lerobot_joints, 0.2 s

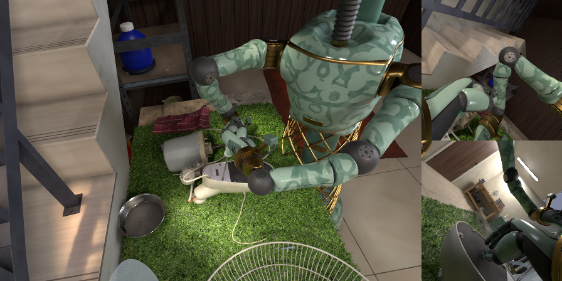R joints 104 17 -13 133 -71 83 -36, 286 -112 102, 36 35 -86, 37 79 48, 8, tips 13 29 104, 18 50 105, 4 50 105. L joints 72 -4 104 46 -27 -78 -9, 299 -138 287, -95 -27 -14, -27 96 -6, 0, tips 30 -58 87, 17 -34 57, 4 -35 56. Torso joints 473. Camera 730 144 740, -52 -48 -71, -60 79 -10
{"right_j1.pos": 103.7, "right_j2.pos": 17.4, "right_j3.pos": -12.8, "right_j4.pos": 132.7, "right_j5.pos": -70.9, "right_j6.pos": 83.2, "right_j7.pos": -36.3, "right_grip.pos": 10, "right_thumb_x.pos": 12.8, "right_thumb_y.pos": 29.4, "right_thumb_z.pos": 103.9, "right_index_x.pos": 17.7, "right_index_y.pos": 49.5, "right_index_z.pos": 105.1, "right_middle_x.pos": 3.6, "right_middle_y.pos": 49.9, "right_middle_z.pos": 105.2, "left_j1.pos": 72.2, "left_j2.pos": -4.3, "left_j3.pos": 103.8, "left_j4.pos": 45.9, "left_j5.pos": -26.9, "left_j6.pos": -78.4, "left_j7.pos": -8.6, "left_grip.pos": 0, "left_thumb_x.pos": 29.9, "left_thumb_y.pos": -57.7, "left_thumb_z.pos": 87.3, "left_index_x.pos": 17.5, "left_index_y.pos": -34.3, "left_index_z.pos": 56.7, "left_middle_x.pos": 4.5, "left_middle_y.pos": -34.9, "left_middle_z.pos": 56.3, "t1.pos": 472.9}

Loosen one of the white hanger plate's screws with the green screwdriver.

{"right_j1.pos": 102.6, "right_j2.pos": 17.4, "right_j3.pos": -12.3, "right_j4.pos": 131.2, "right_j5.pos": -70.5, "right_j6.pos": 82.8, "right_j7.pos": -36.0, "right_grip.pos": 37, "right_thumb_x.pos": 11.5, "right_thumb_y.pos": 7.4, "right_thumb_z.pos": 106.2, "right_index_x.pos": 17.7, "right_index_y.pos": 48.7, "right_index_z.pos": 105.0, "right_middle_x.pos": 3.6, "right_middle_y.pos": 50.1, "right_middle_z.pos": 105.3, "left_j1.pos": 71.2, "left_j2.pos": -4.5, "left_j3.pos": 103.6, "left_j4.pos": 45.5, "left_j5.pos": -26.9, "left_j6.pos": -78.1, "left_j7.pos": -9.3, "left_grip.pos": 0, "left_thumb_x.pos": 28.1, "left_thumb_y.pos": -61.2, "left_thumb_z.pos": 84.9, "left_index_x.pos": 18.1, "left_index_y.pos": -35.6, "left_index_z.pos": 52.2, "left_middle_x.pos": 4.5, "left_middle_y.pos": -37.8, "left_middle_z.pos": 53.8, "t1.pos": 472.0}
